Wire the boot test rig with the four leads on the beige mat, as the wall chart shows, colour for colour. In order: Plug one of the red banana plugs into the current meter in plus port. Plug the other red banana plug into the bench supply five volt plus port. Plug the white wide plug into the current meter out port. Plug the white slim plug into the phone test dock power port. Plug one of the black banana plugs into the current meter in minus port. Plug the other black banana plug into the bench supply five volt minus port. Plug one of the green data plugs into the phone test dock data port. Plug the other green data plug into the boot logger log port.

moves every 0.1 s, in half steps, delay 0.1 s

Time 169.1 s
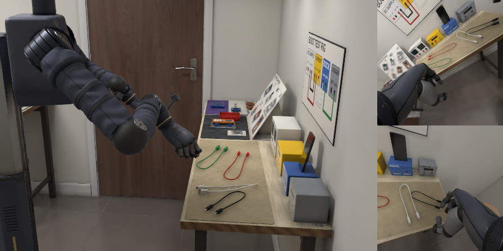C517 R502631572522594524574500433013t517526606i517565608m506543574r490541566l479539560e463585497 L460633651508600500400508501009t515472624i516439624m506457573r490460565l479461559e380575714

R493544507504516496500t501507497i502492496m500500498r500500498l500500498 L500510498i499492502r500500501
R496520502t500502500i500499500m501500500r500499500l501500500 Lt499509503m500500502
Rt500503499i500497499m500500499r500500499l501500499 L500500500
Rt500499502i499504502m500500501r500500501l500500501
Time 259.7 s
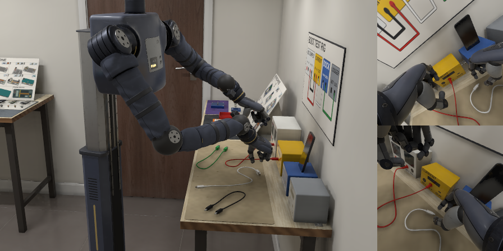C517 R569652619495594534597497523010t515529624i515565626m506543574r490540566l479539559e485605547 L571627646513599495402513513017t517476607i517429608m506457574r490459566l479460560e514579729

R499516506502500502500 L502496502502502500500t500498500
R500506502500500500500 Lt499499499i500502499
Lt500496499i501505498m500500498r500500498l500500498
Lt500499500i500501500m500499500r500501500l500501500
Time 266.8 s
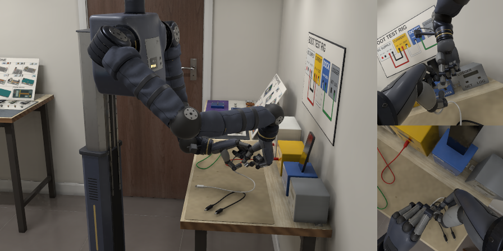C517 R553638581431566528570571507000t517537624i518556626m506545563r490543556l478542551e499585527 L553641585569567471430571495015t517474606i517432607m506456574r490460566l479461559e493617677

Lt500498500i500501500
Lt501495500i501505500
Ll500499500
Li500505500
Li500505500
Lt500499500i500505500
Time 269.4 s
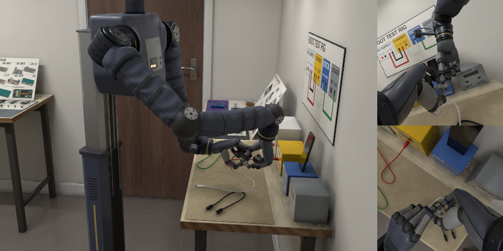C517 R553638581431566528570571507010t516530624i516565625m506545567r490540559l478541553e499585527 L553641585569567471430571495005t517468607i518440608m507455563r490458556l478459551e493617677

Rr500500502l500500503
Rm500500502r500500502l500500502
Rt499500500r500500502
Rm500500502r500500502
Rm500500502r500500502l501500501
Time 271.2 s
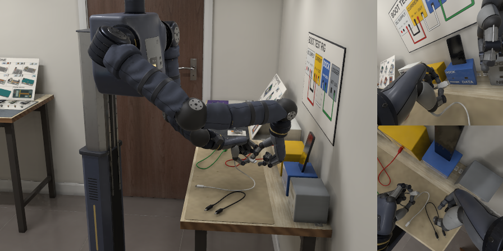C517 R561632572431566528570571507010t515529624i515565625m506544574r490540566l479539560e503578526 L563646605555583496428545447005t517467607i518440608m507455563r490458556l478459551e485619667

L535516571474440521500e505498467
L537516571471442515500
L537516571469442511500e518496480
L535518565469444507500e529496491
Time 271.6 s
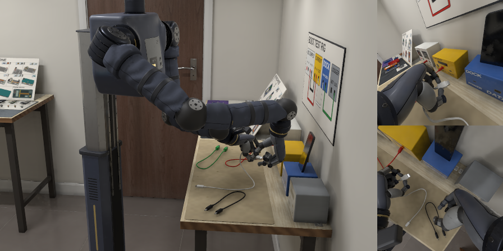C517 R561632572431566528570571507010t515529624i515565625m506544574r490540566l479539560e503578526 L569649618545589499450524417005t517467607i518440608m507455563r490458556l478459551e486618662

L536520557472452505500e531496493
L536524543480462502500
L536530522488478501500
L537536508494490501500
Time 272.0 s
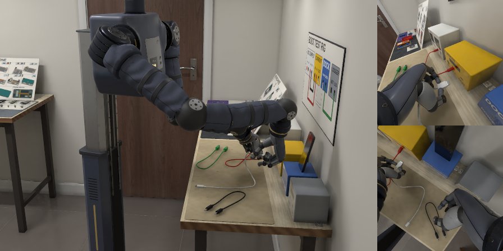C517 R561632572431566528570571507010t515529624i515565625m506544574r490540566l479539560e503578526 L577654630542591496483504402005t517467607i518440608m507455563r490458556l478459551e491617660

L534536501
L526528497
R500500500 L516516498
L506508499
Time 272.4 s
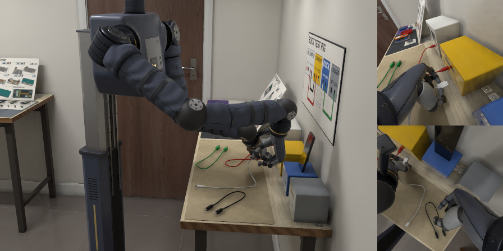C517 R561632572431566528570571507010t515529624i515565625m506544574r490540566l479539560e503578526 L584661631542591496487501401005t517467607i518440608m507455563r490458556l478459551e497616657

L502502500
hold
L500500500
hold
L500500500
L502500500e513498505
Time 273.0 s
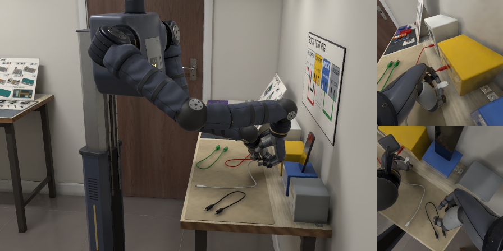C517 R561632572431566528570571507010t515529624i515565625m506544574r490540566l479539560e503578526 L585662631542591496487501401005t517467607i518440608m507455563r490458556l478459551e497616656

L506498497502498502500e521496508
L510498499502498504500e526494503
L512500499501500506500e524492500
L514500499e520492496
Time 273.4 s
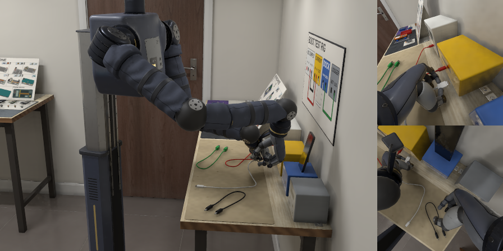C517 R561632572431566528570571507010t515529624i515565625m506544574r490540566l479539560e503578526 L586662631541591497488502401005t517467607i518440608m507455563r490458556l478459551e501615657

L512500499500500502500e516494494
L512500499
L510500499
hold
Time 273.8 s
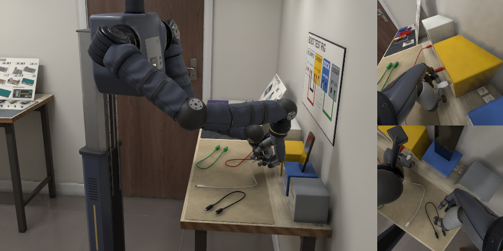C517 R561632572431566528570571507010t515529624i515565625m506544574r490540566l479539560e503578526 L589662630539592497488502401005t517467607i518440608m507455563r490458556l478459551e504614657

L506498499
hold
hold
L508500497
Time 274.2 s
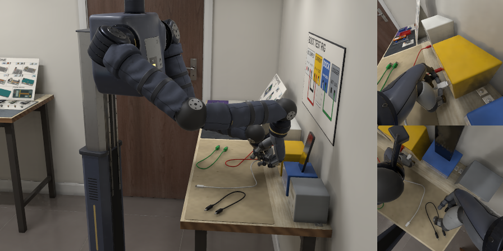C517 R560632572431566528570571507010t515529624i515565625m506544574r490540566l479539560e503578526 L589662631539592497488502401004t517467606i518440608m507455563r490458556l478459551e505613657

L512500497t503484491i504517490r500499500
L516498496t503483490i504518489
L518498496
L520498496
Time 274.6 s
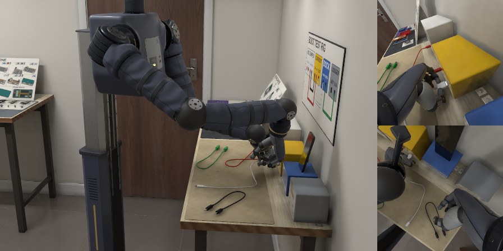C517 R560632572431566528570571507010t515529624i515565625m506544574r490540566l479539560e503578526 L590663630539592497488502401004t516467606i518440609m507455563r490458556l478459551e505613656

L522498496
hold
L514498497
hold
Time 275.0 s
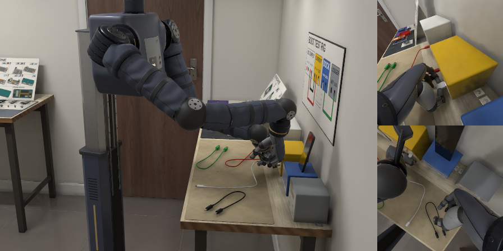C517 R560632572431566528570571507010t515529624i515565625m506544574r490540566l479539560e503578526 L591663630539592497488502401004t515467606i518440609m507455563r490457556l478459551e507612655

hold
hold
hold
L506498499
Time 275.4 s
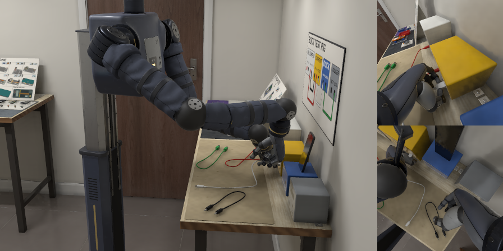C517 R560632572431566528570571507010t515529624i515565625m506544574r490540566l479539560e503578526 L591663630539592497488502401004t516467606i518440609m507455563r490457556l478459551e507612655

L502498500
L498500502500500500500
L496500502
L496500502
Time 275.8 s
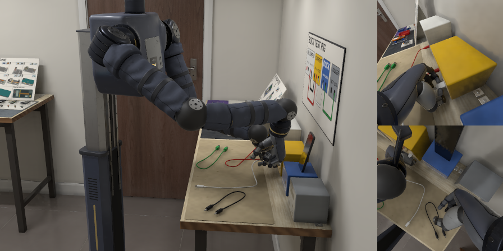C517 R561632572431566528570571507010t515529624i515565625m506544574r490540566l479539560e503578526 L591662630539592497488502401004t516467606i518440609m507455563r490457556l478459551e506613655

hold
hold
Lt502484492i503516490m500500501
Lt502492497i502508495m500501505r500501502l500501501
Lt500501499i499498498m500499507r500502507l501502505
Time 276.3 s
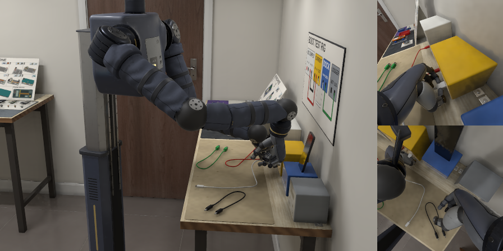C517 R561632572431566528570571507010t515529624i515565625m506544574r490540566l479539560e503578526 L591662630539592497488502401004t517467606i518440609m507455563r490457556l478459551e506613656

Lt499505501i498494499m500501509r500502509l501502508
Lt499506501i498493499m500501507
Lt500505501r500500504
Lt500501499
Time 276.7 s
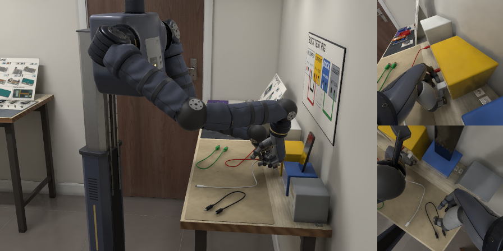C517 R561632572431566528570571507010t515529624i515565625m506544574r490540566l479539560e503578526 L591662630539592497488502401010t517472607i518435607m507456573r490460565l479461558e506613656

L500500498i500500501l500500501
hold
Li500501500
hold
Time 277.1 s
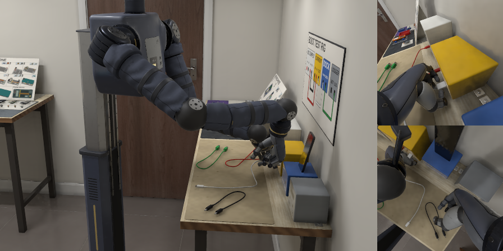C517 R561632572431566528570571507010t515529624i515565625m506544574r490540566l479539560e503578526 L591662630539592497488502401012t517473606i517434608m507457574r490460566l479461560e506613656

L500498500
L500492500
L500484500
L492474503
L484460504
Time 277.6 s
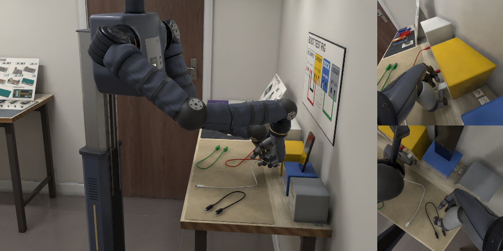C517 R561632572431566528570571507010t515529624i515565625m506544574r490540566l479539560e503578526 L591660630539592497488502401012t517473606i517434608m507457574r490460566l479461560e506613656

L474454503
L468454503
L470464503
L482478502
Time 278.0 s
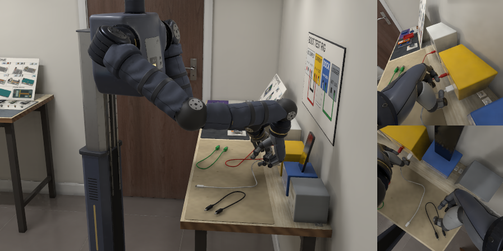C517 R561632572431566528570571507010t515529624i515565625m506544574r490540566l479539560e503578526 L585651631539592497488502401012t517473606i517434608m507457574r490460566l479461560e502614658

L490490501
hold
hold
hold
L492500497500510500500t500499500
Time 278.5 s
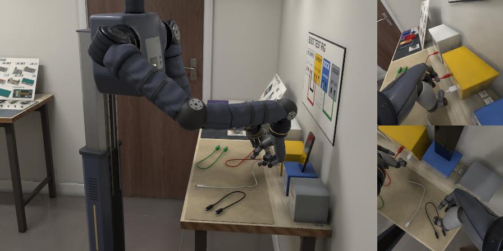C517 R561632572431566528570571507010t515529624i515565625m506544574r490540566l479539560e503578526 L583649631539592497488502401012t517473606i517434608m507457574r490460566l479461560e500615658

L483502492500524500500e485508534
L471502487500540500500e473512555
L462502484500554500500e465510570
L456504482500562500500e466504586
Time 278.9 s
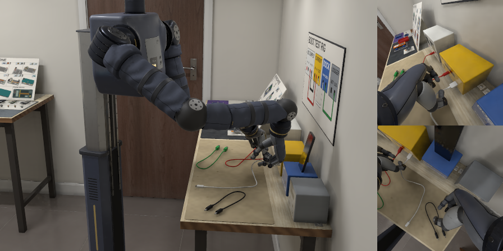C517 R561632572431566528570571507010t515529624i515565625m506544574r490540566l479539560e503578526 L580649629538592491472502404011t517472606i517434608m507457574r490460566l479461560e497617665

L454504481500566502500e480496597
L454504481500568502500e488490596
L454504479498568502500e491484591
L454504479498566502500e497476587
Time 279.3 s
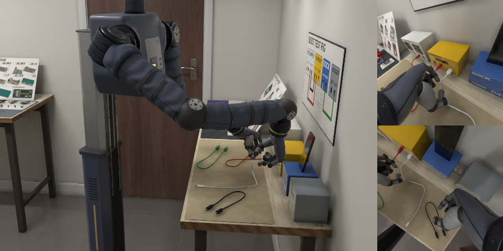C517 R561632572431566528570571507010t515529624i515565625m506544574r490540566l479539560e503578526 L570650624529593475431502428011t517472606i517434608m507457574r490460566l479461560e492616684

L456504478500566500500e506470582
L456502478500566500500e514466579
L456502478498566502500e523462572
L456502478498568502500e533458565
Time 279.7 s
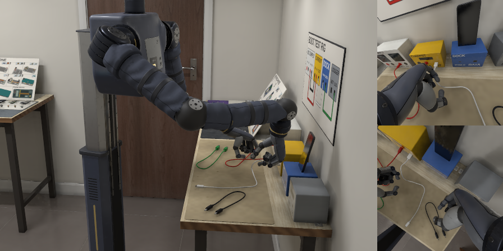C517 R561632572431566528570571507010t515529624i515565625m506544574r490540566l479539560e503578526 L559651619513593465405502469011t517472606i517434608m507457574r490460566l479461560e493610701

L458500478500568500500e542456556
L457498476500566500500e549456547
L457498476500566502500
L457500476500566502500
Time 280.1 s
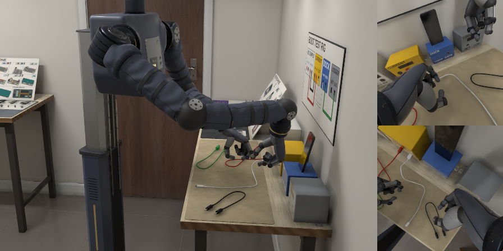C517 R561632572431566528570571507010t515529624i515565625m506544574r490540566l479539560e503578526 L549651614494593464402501518011t517472606i517434608m507457574r490460566l479461560e501602713

L457500476500568500500
L457500476500568500500
L457498476500566500500
L457498474500566502500
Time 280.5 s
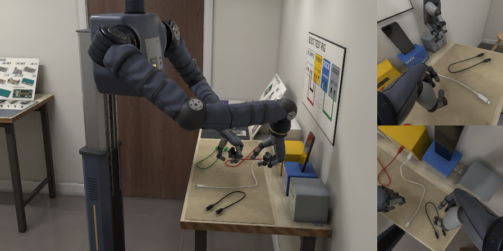C517 R561632572431566528570571507010t515529624i515565625m506544574r490540566l479539560e503578526 L538651609478593472422501563011t517472606i517434608m507457574r490460566l479461560e513593716

R500500500 L457500474500566502500
L457500472500566500500
L457504472500566500500
L459518474500564500500
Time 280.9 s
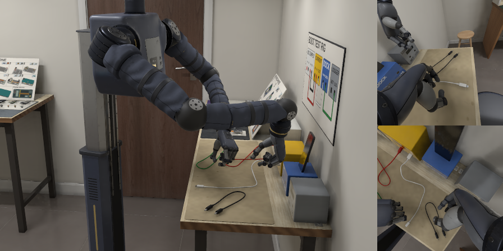C517 R561632572431566528570571507010t515529624i515565625m506544574r490540566l479539560e503578526 L527651604467593486461500592011t517472606i517434608m507457574r490460566l479461560e528586711

L461530476500560500500
L466538479500552500500
L472540483500542500500
L481530488500528500500e510510459
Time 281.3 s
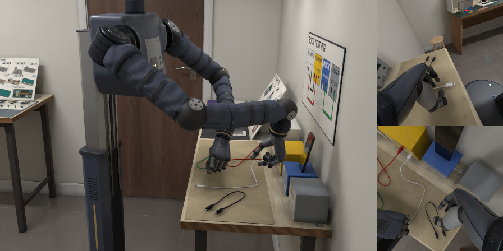C517 R561632572431566528570571507010t515529624i515565625m506544574r490540566l479539560e503578526 L518658600464593503507500600011t517472606i517434608m507457574r490460566l479461560e537587696

L489516493500516500500
L496506498
L498502500500502498500
hold
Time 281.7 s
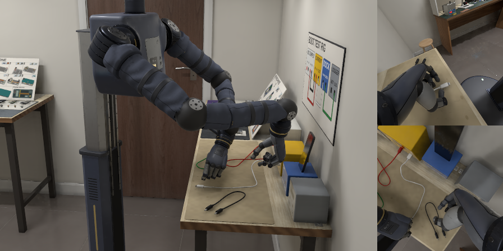C517 R561632572431566528570571507010t515529624i515565625m506544574r490540566l479539560e503578526 L516661599464593506518500598011t517472606i517434608m507457574r490460566l479461560e538587692

L500500500500500500500
hold
hold
L497508494
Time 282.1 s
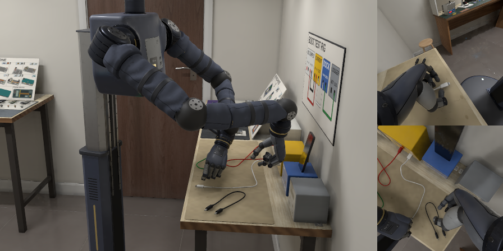C517 R561632572431566528570571507010t515529624i515565625m506544574r490540566l479539560e503578526 L516662599465593507518500598011t517472606i517434608m507457574r490460566l479461560e538587692

L495518488
L493528487
L493534487500502500500
L495534490
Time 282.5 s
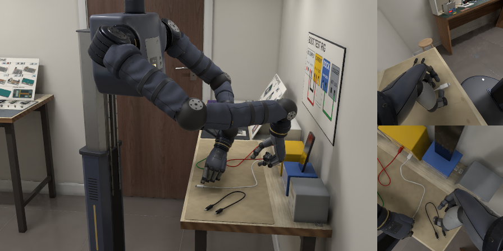C517 R561632572431566528570571507010t515529624i515565625m506544574r490540566l479539560e503578526 L515666597465593507518500598011t517472606i517434608m507457574r490460566l479461560e537590688

L498528496
L498516500
L500508500
hold
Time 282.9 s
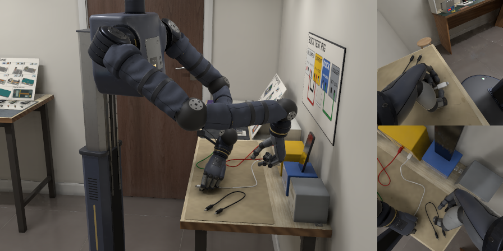C517 R561632572431566528570571507010t515529624i515565625m506544574r490540566l479539560e503578526 L514671596465593507519500598011t517472606i517434608m507457574r490460566l479461560e535592687

hold
Lt500496500i500504500
hold
Li501505500
Lt500497500i501505500
